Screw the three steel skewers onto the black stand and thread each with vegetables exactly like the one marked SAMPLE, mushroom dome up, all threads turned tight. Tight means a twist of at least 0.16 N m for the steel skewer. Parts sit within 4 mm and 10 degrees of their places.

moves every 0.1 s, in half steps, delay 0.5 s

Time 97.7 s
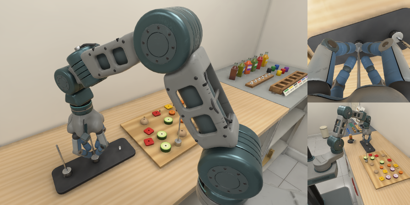C531 R446612357500600500406500534030t500475657i525500657m500525657r475500657e505517328

R501502498500424500500
R502502501500444504500
R504504501498470516500
R506508502495490530500
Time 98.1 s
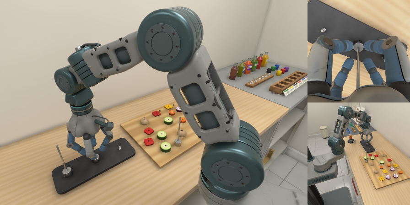C531 R446612358500600500407500464038t500471657i528500657m500528657r471500657e507517331

R508510501492500538500
R506512500492502540500
R506512500490502539500
R506514500492502533500
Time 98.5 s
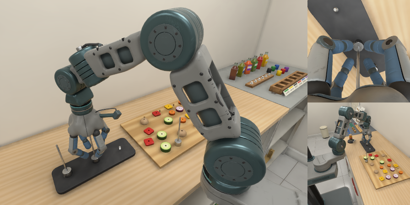C531 R446612358499600500441499419038t500471657i528500657m500528657r471500657e508517333

R504520501495502519500
R500528500497500508500
R500526500
R502518501
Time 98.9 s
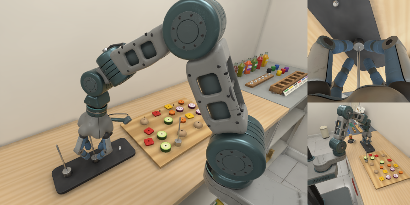C531 R447615358475597496447483417038t500471657i528500657m500528657r471500657e518513336

hold
hold
Rt500501500i499500500m500499500r502500500
Rt500510500i489500500m500489500r511500500
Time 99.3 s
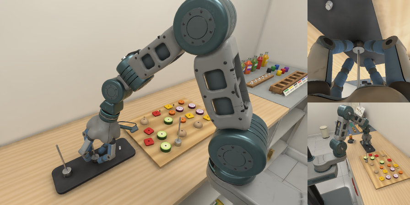C531 R447619358460591492450471418038t500471657i528500657m500529657r471500657e522513339

hold
Rt500501500i498500499m500498499r502500499
Rt500506496i488500494m500489494r512500494
Rt500515491i476500485m500477486r524500485
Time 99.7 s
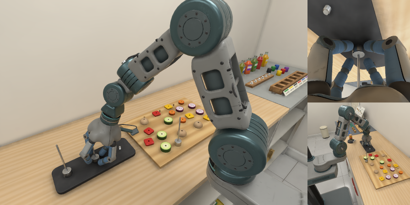C531 R447621358460591492450471418038t500472657i528500657m500528657r471500657e521514340

Rt500520488i469500480m500470481r531500480
R500500500500510500500r530500481
R501502498500522500500t500518490i471500481m500477485r526500484
R499504497500530500500i471500481m500482489r520500488
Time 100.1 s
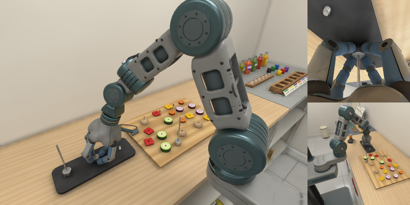C531 R447621358460591492450471418026t500477657i522500657m500522657r477500657e521514340

R499504497501534498500t500518491i471499481m500481489r521499488
R498504499499534497500i471499481m501481489r521499487
R498504499498534499500e488494468
R498504499500536500500t500518490i472499482m501482489r522499487
